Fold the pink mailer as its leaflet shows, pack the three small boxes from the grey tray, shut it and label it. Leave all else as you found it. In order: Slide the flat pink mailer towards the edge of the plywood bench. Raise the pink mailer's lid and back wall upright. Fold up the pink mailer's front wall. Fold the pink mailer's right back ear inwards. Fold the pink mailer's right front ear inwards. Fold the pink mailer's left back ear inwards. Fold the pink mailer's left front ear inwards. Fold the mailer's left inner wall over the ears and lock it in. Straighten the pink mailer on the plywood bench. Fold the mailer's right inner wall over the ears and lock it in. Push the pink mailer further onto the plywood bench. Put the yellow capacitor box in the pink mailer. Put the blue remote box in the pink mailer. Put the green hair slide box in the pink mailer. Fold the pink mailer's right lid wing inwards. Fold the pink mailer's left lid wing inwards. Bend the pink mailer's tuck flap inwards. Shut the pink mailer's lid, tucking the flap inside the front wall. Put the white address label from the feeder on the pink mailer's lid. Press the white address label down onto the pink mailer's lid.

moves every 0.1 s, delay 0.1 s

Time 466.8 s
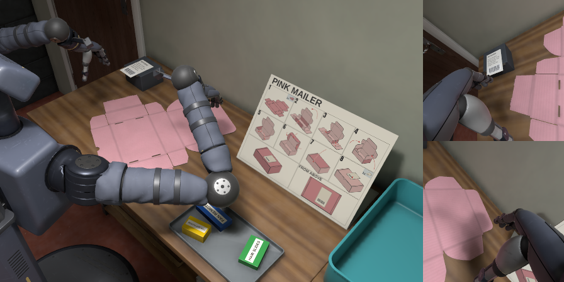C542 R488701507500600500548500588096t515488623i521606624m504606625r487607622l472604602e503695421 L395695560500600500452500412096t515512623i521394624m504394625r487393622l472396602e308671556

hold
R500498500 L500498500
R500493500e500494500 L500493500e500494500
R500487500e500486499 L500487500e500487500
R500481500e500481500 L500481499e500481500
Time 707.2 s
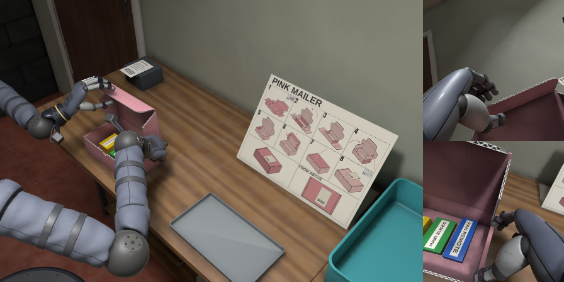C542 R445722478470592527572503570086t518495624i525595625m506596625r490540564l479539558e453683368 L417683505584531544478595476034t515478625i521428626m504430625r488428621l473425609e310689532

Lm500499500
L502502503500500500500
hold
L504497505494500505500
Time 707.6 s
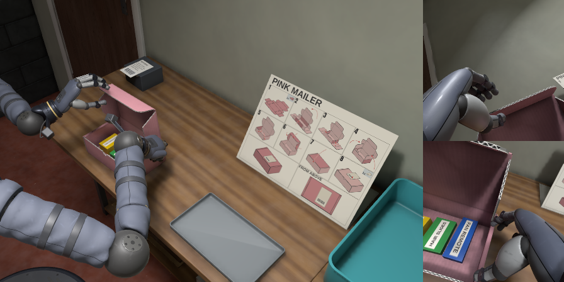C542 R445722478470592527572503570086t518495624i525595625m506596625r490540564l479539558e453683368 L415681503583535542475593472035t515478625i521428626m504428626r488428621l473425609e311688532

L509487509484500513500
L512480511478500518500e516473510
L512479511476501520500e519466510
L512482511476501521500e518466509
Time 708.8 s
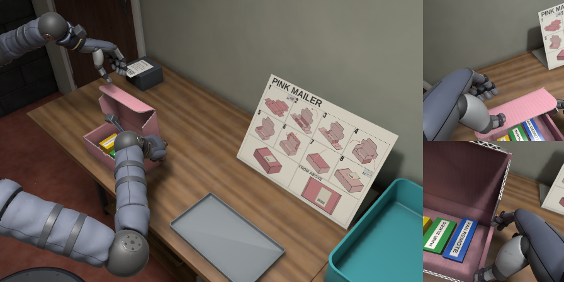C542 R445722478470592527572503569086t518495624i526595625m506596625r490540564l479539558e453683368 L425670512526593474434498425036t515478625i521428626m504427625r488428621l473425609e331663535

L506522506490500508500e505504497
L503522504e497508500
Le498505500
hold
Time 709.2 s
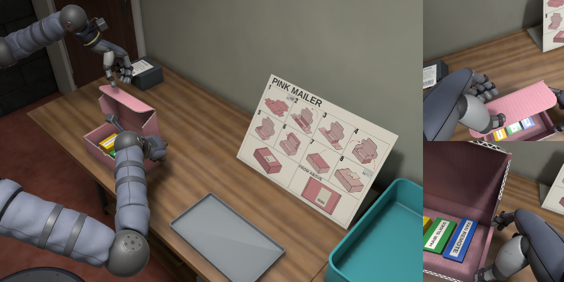C542 R445722478470592527572503570086t518495624i525595625m506596625r490540564l479539558e453683368 L427676513513590457436475428036t515478625i521428626m504427625r488428621l473425609e335663534

hold
hold
R498518498499504499500 L502512503500500501500
R498516497500507498500 L502521503499500501500
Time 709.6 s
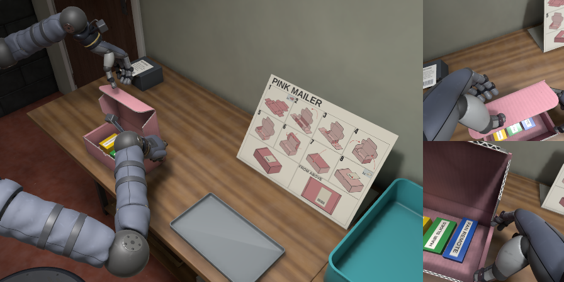C542 R445722478470591527572503569086t518495624i526595625m506596625r490540564l479539558e453683368 L427677513513590458436475428036t515478625i521428626m504427625r488428621l473425609e334663534

R498515496501508497500 L502524503
R497512497502508496500 L502523502
R499510496503508495500 L499521499502500498500
R501507497502507496500 L496521495505500496500
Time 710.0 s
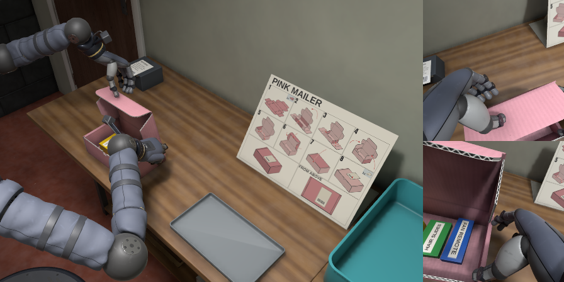C542 R445723477476592532579500561086t521496624i525598625m506596625r490540564l479539558e452685367 L428687514513590457436474428037t515479625i521428626m504427625r488428621l473425609e333668533

R502505497t494502500 L492518490509500493500t500499499
L488514486513499489500t499498499
L485513483514500488500t499497499
R502503499500500499500 L485513483514500488500
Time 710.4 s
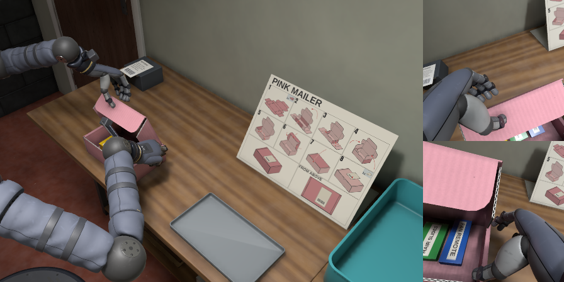C542 R445724477479592534582497557085t521496624i524596625m506596625r490540564l479539558e451687366 L424693510524593471434494425038t516480624i521428626m504427625r488428621l473425609e326674534

L487515484514500488500t498497500e481514500
Rt492501500r500500502l500500501 L489514485513500489500
Rt491501500 L493509490508500493500t498498500
Rt490502500 L498505496503500497500t498499500
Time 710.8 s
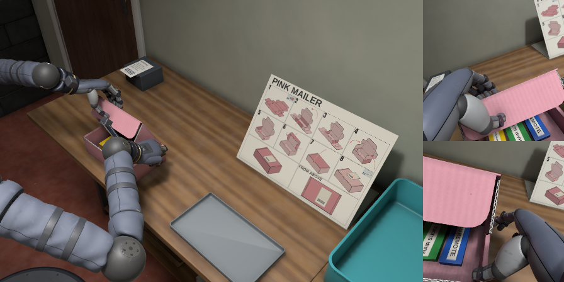C542 R445724477480592535582497557085t521496624i524596625m506596625r490540565l479539559e451687366 L418697504539591489435519426035t516478624i521428626m504427626r488427621l473425609e318680534

Rt489502500
Rt489502500 Lt498500500r499501500
Rt488503500 L500504499501500500500m500501499
R503503498500500499500t487503500 L495510494506500495500t497500500
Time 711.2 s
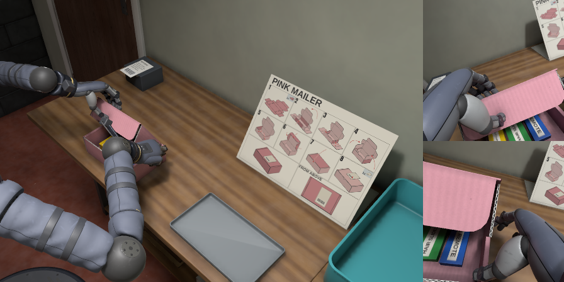C542 R445724477480592535582497557085t520496624i523596625m506596625r490540566l479539559e451687367 L418697504541591490435521427035t516478624i521428626m504427626r487427622l473425609e317681534

R503502497t487503499 L490518488512499490500
R505496496t486503499 L488521486514499488500t497501500m500501500
R507489494t486503499 L489522487514500488500
R509483494500497499500 L491522490514500488500r501501500e485521490
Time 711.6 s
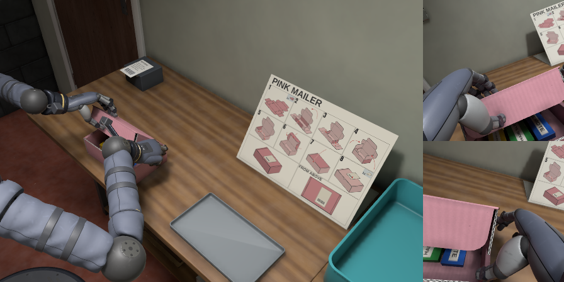C542 R446722476480592535583497556082t514499625i524596625m506596625r490540566l479539559e451687366 L415703499554584505440542432037t515480624i521428626m504427625r487427622l473425609e313688531

R510482494499494500500 L492521492513499489500m500502500e487518490
R511484496499490500500t502499500 L493519493512500490500t498498500e488517490
R513486497499485500500t508498501 L494518494511500490500t498497500e489516490
R514487498498483500500t509498501 L495518495510500490500m500502500r500502500e491515490
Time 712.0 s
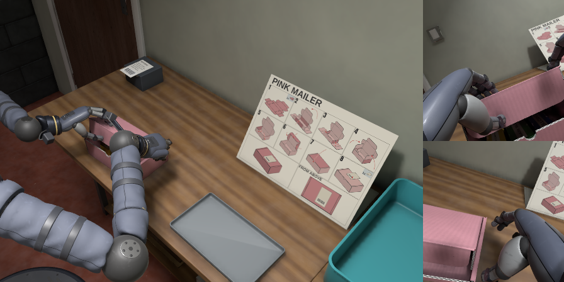C542 R450715474477592531576497565082t507499624i524596625m506596625r490540566l479539559e453681363 L412711496566572520449563442038t515481624i521428626m504427625r488426622l473425609e308696527

R513488498498484500500t506499500 L496517495510500491500e492513490
R507493499499490501500 L498512497506500495500t498496500e496508494
L499505500502500498500
Lm500503500
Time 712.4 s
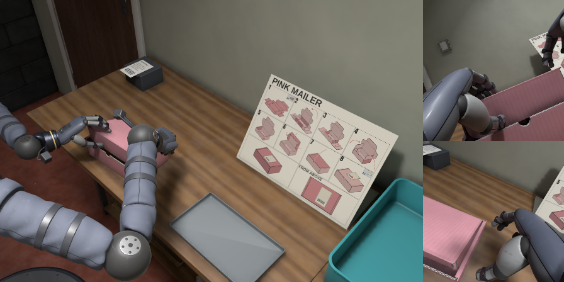C542 R454711473471593524563499578083t515498624i524596625m506596625r490540566l479539559e455675361 L411716494573563527456574449038t514481625i521428626m504427626r488426622l473425609e305701524

Lt499495499r500503499
hold
Lm500503499
Lt500495499
R499500499 Lt500494499
L500501500m500503499r500503499
hold
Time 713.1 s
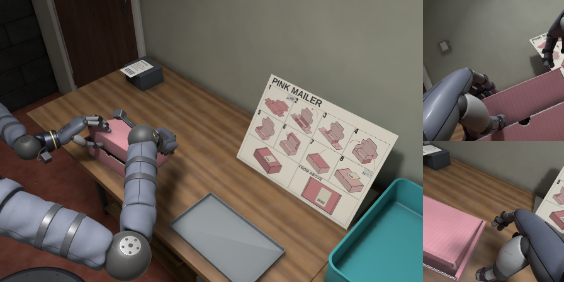C542 R454711473471592524562499578084t515497624i524596625m506596625r490540566l479539559e455675361 L411716494573562527456574450038t515480625i521428626m504427626r487427622l473425609e304701524

hold
R505495500499493500500 L500502499496498506500t500494499m500504499
R509491499499486500500 L499502498493496512500r501504500
R508493499500490500500 L499502497492495514500t500494499
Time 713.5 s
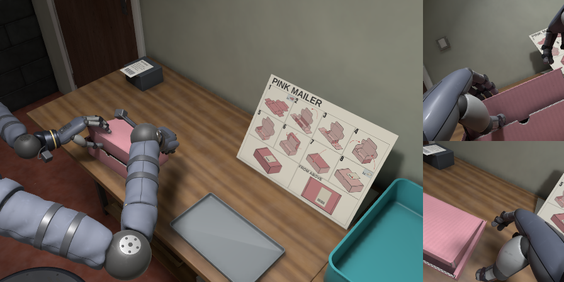C542 R454710472470593523559500581084t515497624i524596625m506596625r490540566l479539559e455675361 L410716494571565527454572447037t515479625i521428626m504427625r487427621l473425609e305702523

L498503497492495515500
R500499500 L498504497492496515500e517498498
L498506497491496514500t500495499e516497499
L499509497492497513500t500498499
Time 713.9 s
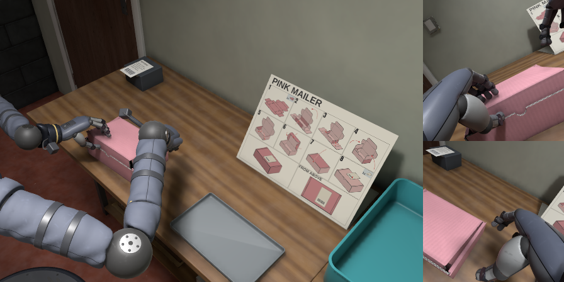C542 R456708472468593520552500586084t515497624i524596625m506596625r490540566l479539559e456673361 L409718493551584521443551435032t515475624i521428626m504428625r488429622l473425609e311702523

L499509497494498511500t500503501m500503499r499501499
L499509498495499508500t500505501r499499500
L500509498496499506500m500502499r499497500
L500508499
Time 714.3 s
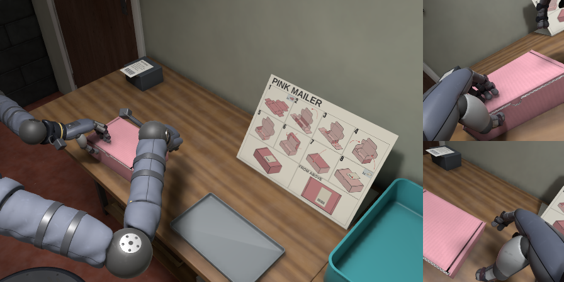C542 R456708472468593520552500585084t515497624i524596625m506596625r490540566l479539559e456673361 L408723491537592514439536430034t515477624i521428626m504429625r487430621l473425609e316701522

L500506500
hold
L500504501500500501500m500501501
L500504501m500501501
Lm500500502
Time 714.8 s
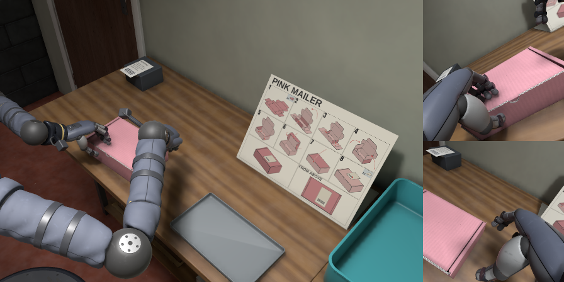C542 R456708472468593520552500585084t515497624i524596625m506596625r490540566l479539559e456673361 L408724491536592514438535429035t515478624i521428626m504429624r487427621l473425609e316702521

hold
Lm499500502
R500500502t500505500i500495500m500496500 L500502501t500496500i500505500m499503502r500504500l500503500
R496498511t500506500i500494500m500495500 L500490502m500504501l500504500
R493496518t500506500m500495500 L500477507500500499500t500497499i500503499m500501500r500504500l500504500e505490507
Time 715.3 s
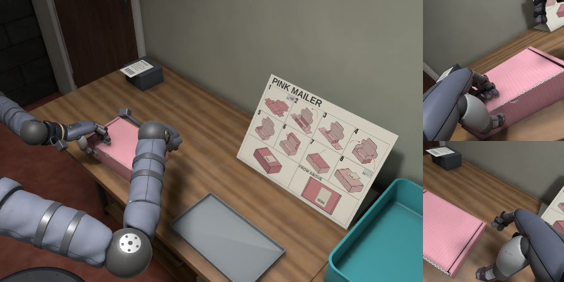C542 R456708472468593520552500585079t515500624i524593625m506594625r490540566l479539559e456673361 L408723491535593514438534430032t515477624i521430626m504429626r487429621l473427609e317702521

R494497514t500505500i500494500m500495500 L498475524504500496500t501489498i499506499m500503499e492484515
Rt500505500i500494500m500495500 L494482542509499494500t502482495i499510497m500504498e474481519
Rt500505500i500494500m500495500 L493489553511499492500t500500501i500501500m500501500e462481519
Rt500505500i500494500m500495500 L493494557512500491500t499507502i500496501e457482516
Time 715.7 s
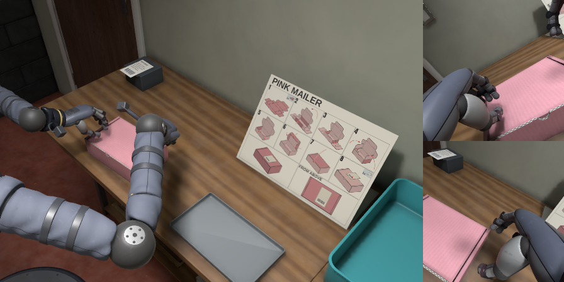C542 R454707477468593520552500585065t515506624i523586625m506588625r490540566l479539559e457674367 L407714504540589523441544432012t516463622i520439624m504434624r487432621l473430609e312696526

Rt500505500i500495500m500495500 L492497559512500491500e458483512
Rt500505500i500495500m500495500 L492498559512499491500e462483509
Rt500504500i500495500m500495500 L493498559513499491500
Rt500504500i500495500m500495500 L493497559513499492500
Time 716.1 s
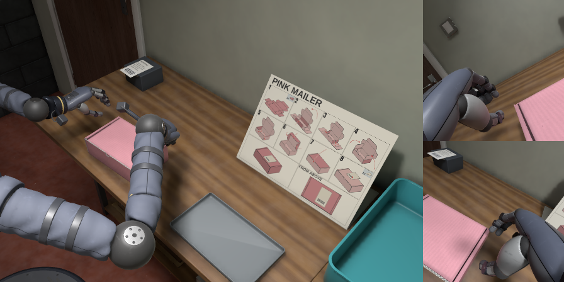C542 R454707477468593520552500585055t515511624i523580625m506582625r490540566l479539559e457674366 L404713527550579536448561440025t515473624i521433625m504432625r487432621l473430609e295688532

Rt500504500i500495500m500495500 L492497559512499492500
Rt500504500i500495500m500495500 L493497560512500491500e482493500
Rt500504500i500495500m500495500 L493499559512500491500e488495500
Rt500504500i500495500m500495500 L493498559512499491500e495499499
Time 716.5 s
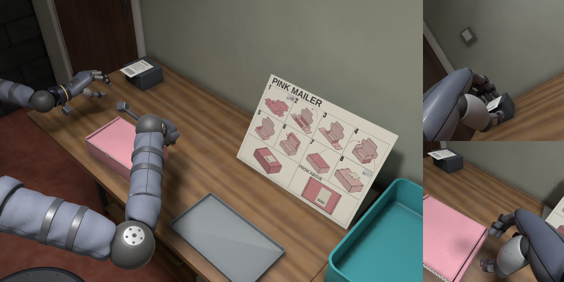C542 R454707477468593520552500585044t515516624i523574625m506576625r490540566l479539559e457674366 L402711554559564550456577453026t515473624i521433625m504432625r487432621l473430609e284684533

Rt500504500i500496500m500495500 L494499559512499491500e501503499
Rt500504500i500496500m500495500 L496501556512499492500e509506499
Rt500504500i500495500m500495500 L503508545509500494500
Rt500504500m500495500 L510515534505500496500
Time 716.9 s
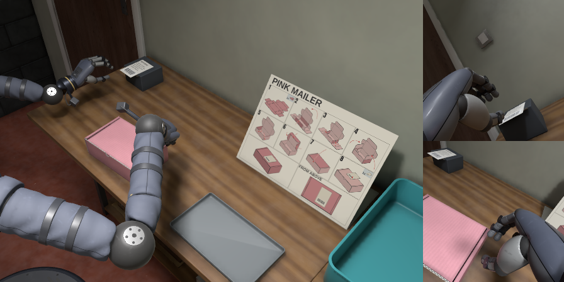C542 R454707477468593520552500585033t515521624i523568625m506569625r490540566l479539559e457674366 L399710583565544561468590469026t515473624i521433625m504432625r487432621l473430609e284685533

Rt500504500i500495500m500495500 L514521524
Rt500504500i500495500m500495500 L515520517
Rt500504500i500495500m500495500 L510513508
Rt500505500i500495500m500495500 L503504502
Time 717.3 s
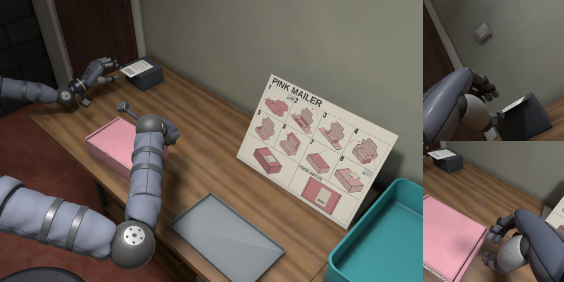C542 R454707477468593520552500585022t515526624i523562625m506563625r490540566l479539559e457674366 L405719593567541562470591472026t515473624i521433625m504432625r487432621l473430609e296690531

Rt500505500i500495500m500495500
Rt500505500i500496500m500495500
Rt500505500
Rt500505500
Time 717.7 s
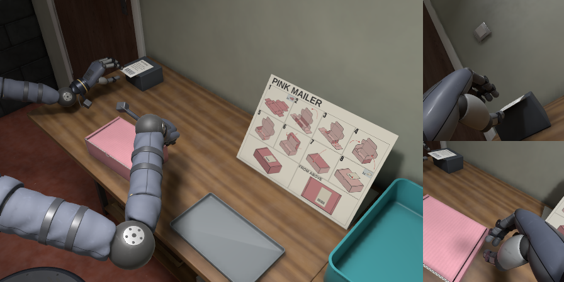C542 R454707477468593520552500585011t515531624i524557625m506557626r490540566l479539559e457674366 L405719593567541562470591472026t515473624i521433625m504432625r487432621l473430609e297691531

Rt500505500
Rt500501500i500499500m500499500 L498499499
Rt500506498i499496499m500496498r500500499l500500499
Rt499502500i501500500m501500500r499500500l501500500
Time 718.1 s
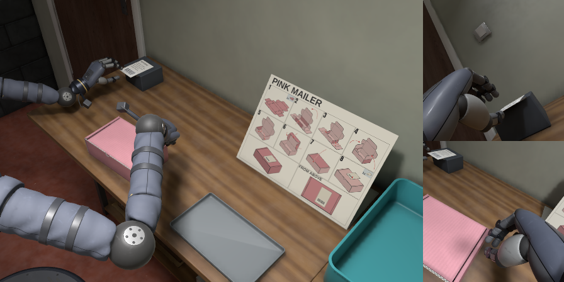C542 R454707477468593520552500585005t516536624i523556625m506556625r490540566l479539559e457674366 L405719592566541562470591472026t515473624i521433625m504432625r487432621l473430609e297691531

Ri500501500m500501500
Rl500500501
L502503501
Rr501500500 L507510506500499500500
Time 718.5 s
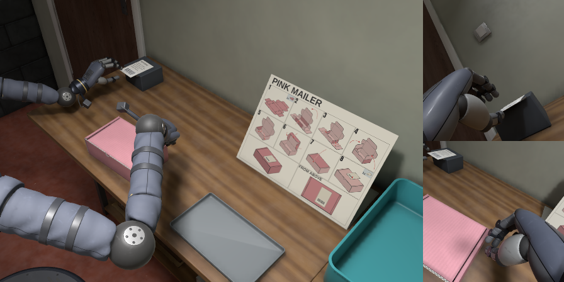C542 R454707477468593520552500585003t515538624i523556625m506556625r489540566l479539560e457674366 L405719593566541562470591472026t515473624i521433625m504432625r487432621l473430609e297691531

L512514510
L513510512500499500500
L512504511
L511501510
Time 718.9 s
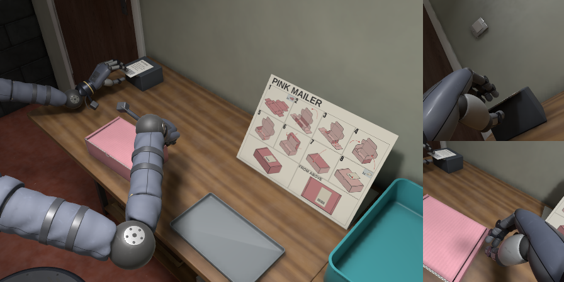C542 R454707477468593520552500585003t515538624i523556625m506556625r490540566l478539560e457674366 L409723596566541563471591471026t515473624i521433625m504432625r487432621l473430609e305693530

L508500509
L504499505
hold
hold
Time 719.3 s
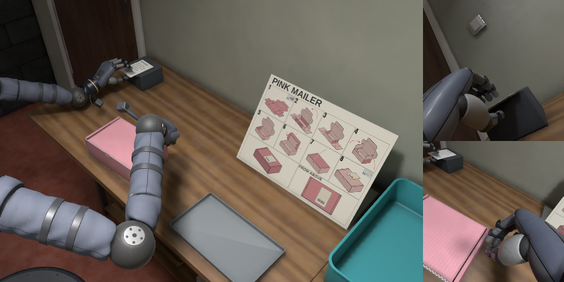C542 R454707477468593520552500585003t515538624i523556625m506556625r491540566l478539560e457674366 L413724600566541563471591471026t515473624i521433625m504432625r487432621l473430609e311692529

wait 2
Lt500495500i500505500m500505500r500504500l500505500
hold
Lt500495500i500506500m500505500r500504500l500505500
Lt500495500i500506500m500505500r500504500l500505500
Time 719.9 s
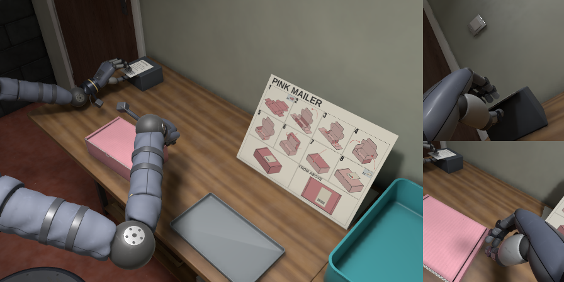C542 R454707477468593520552500585003t515538624i523556625m506556625r491540566l478539560e457674366 L413724600566541563471591471017t515469624i521437626m504436625r487435621l473434609e311692529

Lt500496500i500506500m500505500r500504500l500505500
Lt500496500i500506500m500505500r500504500l500505500
Lt500495500i500506500m500505500r500505500l500506500
Li500506500m500505500r500505500l500506500
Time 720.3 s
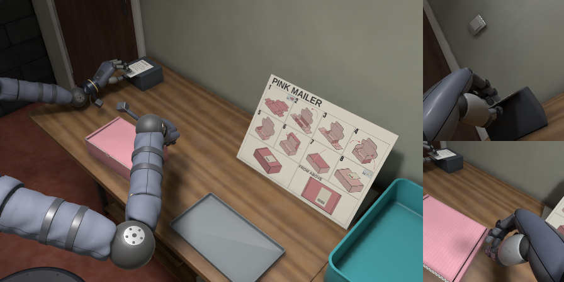C542 R454707477468593520552500585003t515538624i523556625m506556625r491540566l478539560e457674366 L413724600566541563471591471007t515465624i521443626m504442625r487440621l473440610e311692529

Lt500495500i500501499m500505500r500505500l500506500
Lt500495500m500506500r500505500
L500500500t500498499i500505498m500501499r500507500l500505500
L500497500t501491496i500510498m500503498r500508500l500505500
